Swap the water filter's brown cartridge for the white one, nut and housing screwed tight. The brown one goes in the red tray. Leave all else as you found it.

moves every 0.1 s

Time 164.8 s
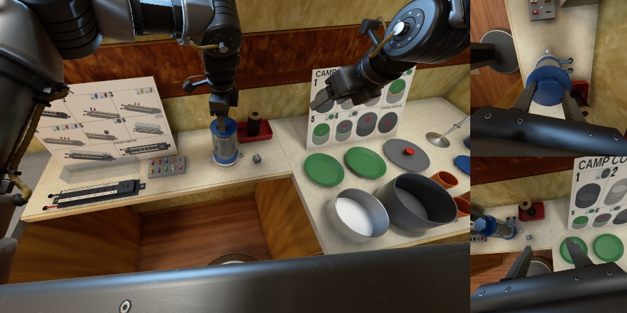C555 R556574343486588545595500531066e621496291 L490604354500600500516500599049e441517319 E495554

L500500500500547500500e505488495
L500500500500559500500
L500500500500562500500
L500500500500562500500
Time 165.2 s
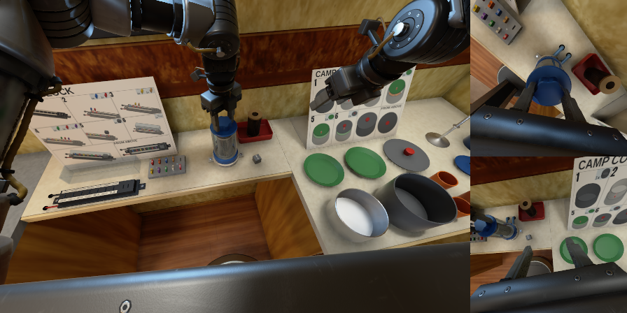C555 R556574343486588545595500531066e621496292 L490604354500600500580500560049e443513317 E495554

L500500501500563500500e509484491
L500500501500562500500
L500500501500562500500e505492495
L500500501500562500500e501499499
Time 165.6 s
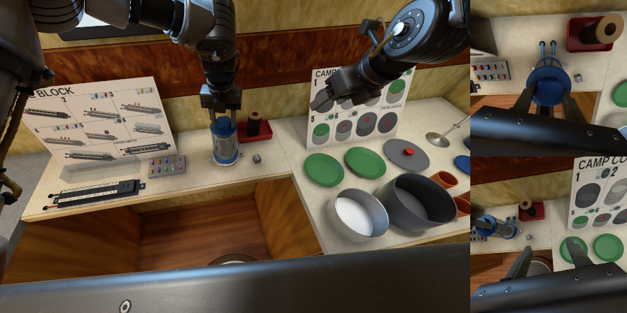C555 R556574343486588545595500531066e621496292 L489604354500600500598500482049e445508314 E495554

L500500501500562500500e499502501
L501500501500563500500e500501501
L501500501500562500500e500501501
L501500501500562500500e500501501
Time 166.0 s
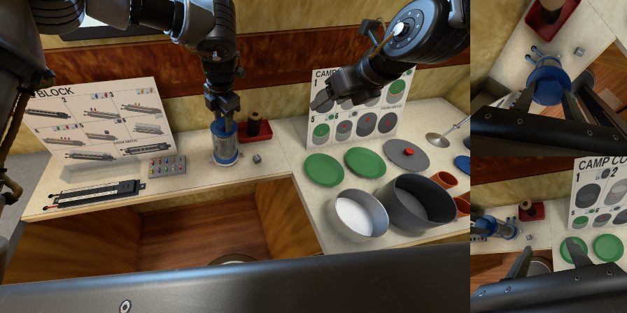C555 R556574343486588545595500531066e621496292 L489604354500600500552500415049e445508315 E495554

L501500501500562500500e501499499
L501500500500562500500e501499499
L501500500500562500500e501500500
L501500500500563500500e500501501
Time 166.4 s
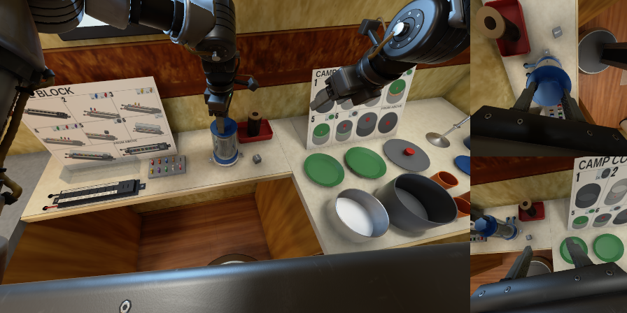C555 R556574343486588545595500531066e621496291 L489604354500600500482500402049e445508314 E495554

L501500500500560500500
L501500500500555500500
L501500500500547500500
L501500499500538500500
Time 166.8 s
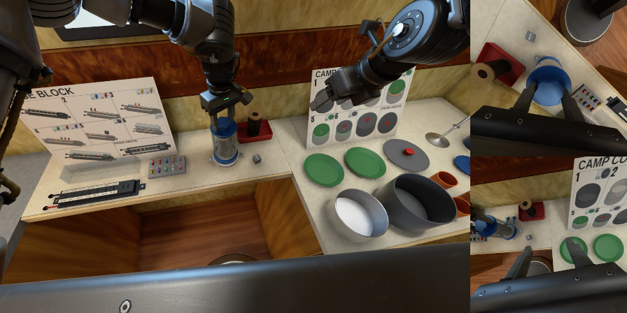C555 R556574343486588545595500531066e621496292 L489605354500600500421500438049e447506313 E495554

L501499499500530500500
L501499499500518500500
hold
L501499499500507500500
hold
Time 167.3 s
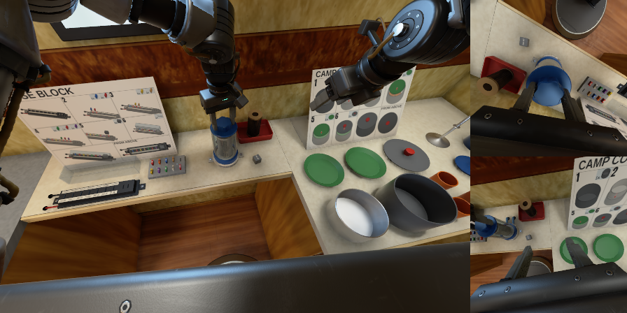C555 R556575343486588545595500531066e621496292 L489605354500600500409500458050e448505312 E495554

hold
L501499499500506500518
hold
hold
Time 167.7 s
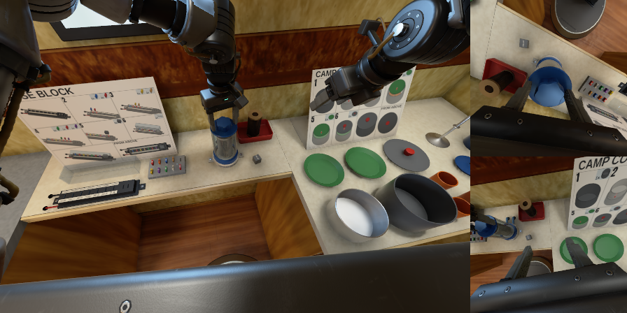C555 R556575343486588545595500531066e621496292 L490604354500600500408500460068e448505312 E495554

L499500500
hold
L499497501
L499491500
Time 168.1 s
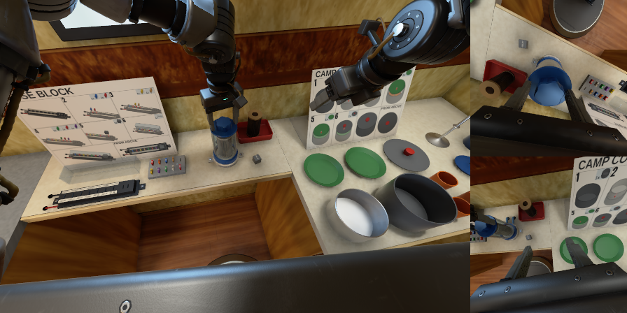C555 R556575343486588545595500531066e621496291 L490604354500600500407500462068e449504312 E495554

L498480499
L497468498500500500540
L491465495502490499540
L483469491504475498540e469481491
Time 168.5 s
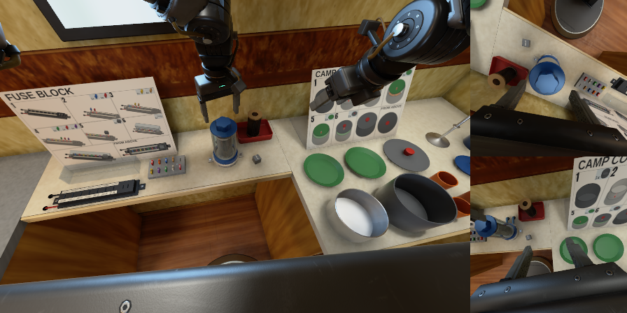C555 R556575343486588545595500531066e621496292 L488594353500600501409501459085e446498308 E495554

L477478488506462497500
L475484488507456496500
L476487488507455494500
L478488489507455493500
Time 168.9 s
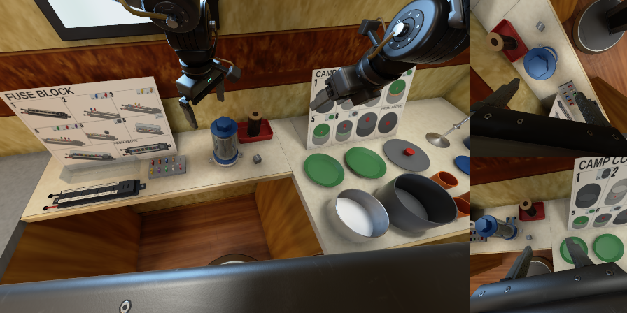C555 R556574343486588545595500531066e621496291 L480587349503599511443511418110e430493306 E495554

L480489489507455491500
L481490490506456490500e468495490
L481489490506456489500
L480489491505456488500
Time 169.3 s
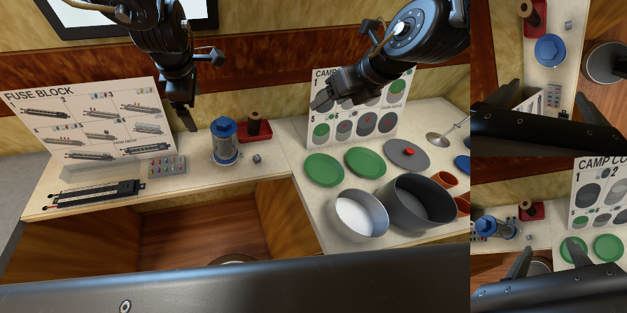C555 R556574343486588545595500531066e621496291 L471581345506597524508523403110e416491302 E495554

L481489490505456487500
L480489490505456485500
L480489489505457484500e471496486
L478489489505458483500e472495483
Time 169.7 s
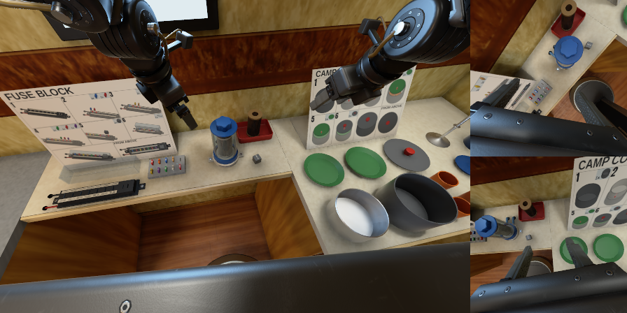C555 R556574343486588545595500531066e621496291 L463577341508593535565521427110e405490297 E495554

L478488488504458482500e471495481
L477487488504459481500e470496480
L479488489503465483500e473497481
L483491491502475487500e479497484
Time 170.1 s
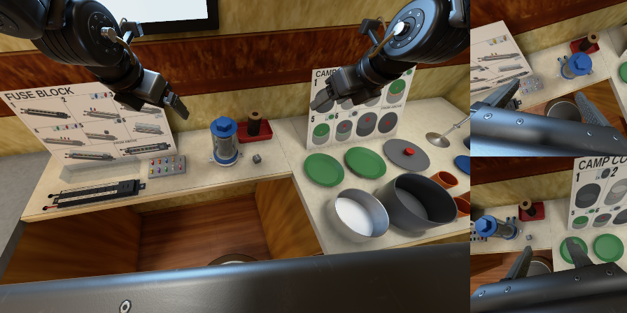C555 R556574343486588545595500531066e621496292 L455573336510589544595505468110e394488290 E495554

L489494494501486492500
hold
hold
hold
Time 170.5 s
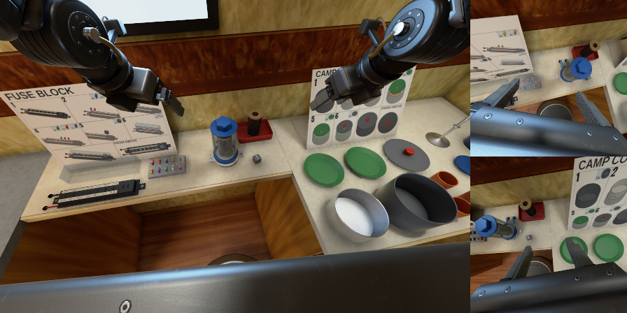C555 R556574343486588545595500531066e621496291 L453572335511588546597500476110e390488287 E495554

hold
hold
hold
hold
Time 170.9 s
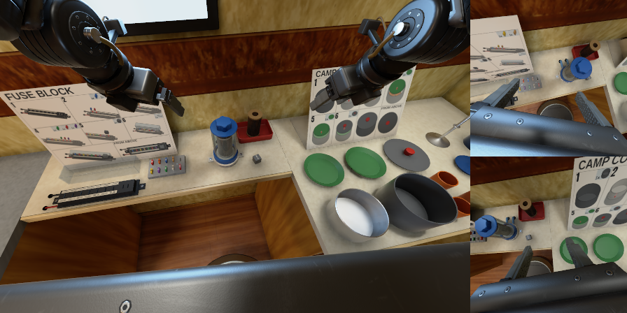C555 R556574343486588545595500531066e621496292 L453572335511588546597500476110e390488287 E495554

hold
hold
hold
L500500500
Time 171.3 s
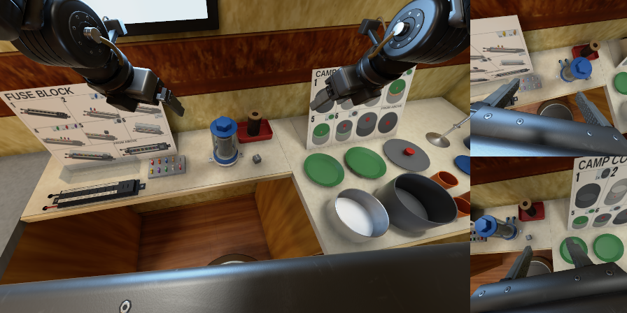C555 R556574343486588545595500531066e621496291 L453572335511588546597500476110e390488287 E495554

done
